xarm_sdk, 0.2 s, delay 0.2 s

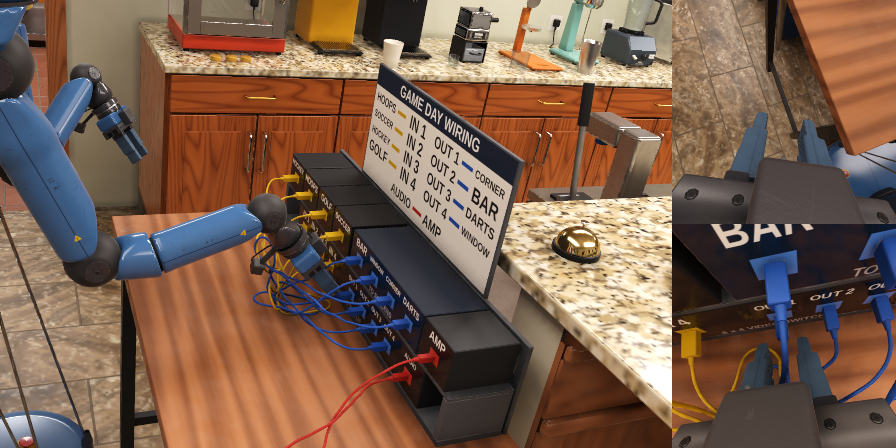R 676 -180 885, 66 1 -75, 0 -100 -1, 28. L 381 443 913, 54 -29 -79, -47 -88 0, 34. Base. Camera 124 -1350 1662, 38 81 -44, 92 -36 14
right.set_servo_cartesian([676.0, -180.0, 885.0, -179.6, -41.3, -0.1])
right.set_gripper_position(252)
left.set_servo_cartesian([381.3, 442.8, 913.1, 179.9, -37.5, -28.1])
left.set_gripper_position(306)
base.move(0.0, 0.0, 0.0)

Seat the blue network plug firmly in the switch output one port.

right.set_servo_cartesian([683.7, -180.0, 878.3, -179.6, -41.6, -0.4])
base.move(0.1, 0.0, 0.0)
